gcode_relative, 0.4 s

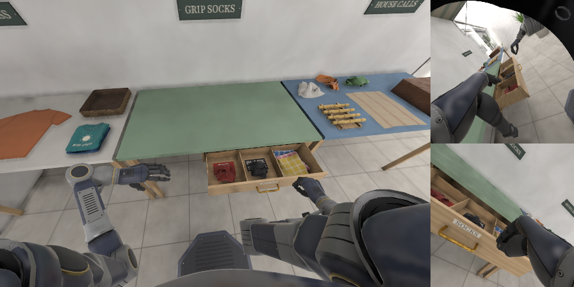R 320 -424 823, 41 0 -91, 91 0 41, 0, tips 14 42 124, 21 52 126, 4 52 125, -12 51 122, -27 53 109. L 370 209 917, 6 -42 -91, -11 90 -42, 96, tips 15 18 120, 21 -108 123, 4 -112 122, -12 -113 118, -28 -110 98. Base. Camera 107 -9 1491, 61 -7 -79, -12 -99 0

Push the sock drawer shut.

T1 G91 G1 X3.5 Y11.6 Z-9.0 A-0.1 B-2.8 C0.0 S0.0
